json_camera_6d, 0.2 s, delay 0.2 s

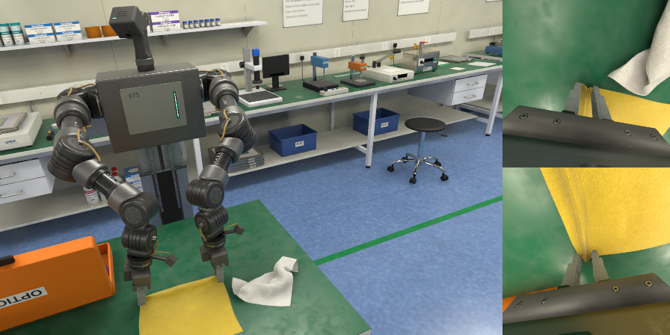R -319 376 1024, -10 92 38, 33 39 -86, 20. L -99 331 1088, 6 90 43, 33 39 -86, 20. Base. Camera 777, -6 -90 -43
{"right": {"position": [-0.319, 0.376, 1.024], "rotation": [0.940, -0.040, 0.340, 0.328, 0.387, -0.862], "gripper": 0.020}, "left": {"position": [-0.099, 0.331, 1.088], "rotation": [0.941, -0.198, 0.273, 0.331, 0.391, -0.859], "gripper": 0.020}, "base": [0.000, 0.000, 0.000]}

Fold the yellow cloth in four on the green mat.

{"right": {"position": [-0.318, 0.378, 1.024], "rotation": [0.939, -0.038, 0.342, 0.329, 0.389, -0.860], "gripper": 0.012}, "left": {"position": [-0.099, 0.333, 1.088], "rotation": [0.941, -0.201, 0.272, 0.332, 0.394, -0.857], "gripper": 0.012}, "base": [0.000, 0.000, 0.000]}
